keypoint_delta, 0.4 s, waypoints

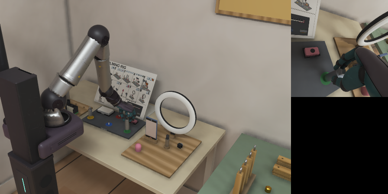R -87 944 1485, 0 100 1, 98 0 21, 16, tips 17 30 125, 24 58 125, 6 63 125, -10 40 58, -21 40 53. Base. Camera 1781, 1 47 88, 100 -2 0

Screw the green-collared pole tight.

R499499499518499516484499480t502521493i499492497m500491496r500501498l500501499 B500500500
